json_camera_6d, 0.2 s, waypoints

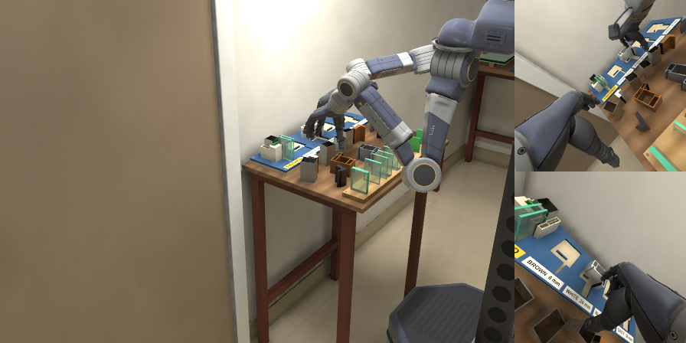R 263 -181 1998, 14 80 58, -78 -27 57, 55, tips 15 -1 124, 15 94 126, 6 43 74, -10 41 66, -21 40 59. L 214 -97 1680, 4 88 47, 57 36 -74, 96, tips 15 12 123, 21 -106 124, 4 -106 125, -13 -107 122, -28 -104 102. Base. Camera 880, -3 -88 -46
{"right": {"position": [0.263, -0.181, 1.998], "rotation": [-0.611, 0.531, -0.587, -0.779, -0.272, 0.565], "gripper": 0.055, "thumb": [0.015, -0.001, 0.124], "index": [0.015, 0.094, 0.126], "middle": [0.006, 0.043, 0.074], "ring": [-0.010, 0.041, 0.066], "little": [-0.021, 0.040, 0.059]}, "left": {"position": [0.214, -0.097, 1.680], "rotation": [0.822, -0.294, 0.487, 0.567, 0.365, -0.738], "gripper": 0.096, "thumb": [0.015, 0.012, 0.123], "index": [0.021, -0.106, 0.124], "middle": [0.004, -0.106, 0.125], "ring": [-0.013, -0.107, 0.122], "little": [-0.028, -0.104, 0.102]}, "base": [0.000, 0.000, 0.000]}

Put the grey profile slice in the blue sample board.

{"right": {"position": [0.301, -0.164, 1.961], "rotation": [-0.576, 0.600, -0.555, -0.795, -0.256, 0.550], "gripper": 0.055, "thumb": [0.015, -0.001, 0.124], "index": [0.015, 0.095, 0.126], "middle": [0.006, 0.044, 0.073], "ring": [-0.010, 0.040, 0.065], "little": [-0.021, 0.039, 0.060]}, "left": {"position": [0.213, -0.097, 1.680], "rotation": [0.822, -0.294, 0.487, 0.567, 0.365, -0.738], "gripper": 0.096, "thumb": [0.015, 0.012, 0.123], "index": [0.021, -0.106, 0.124], "middle": [0.004, -0.106, 0.125], "ring": [-0.013, -0.107, 0.122], "little": [-0.028, -0.104, 0.102]}, "base": [0.000, 0.000, 0.000]}
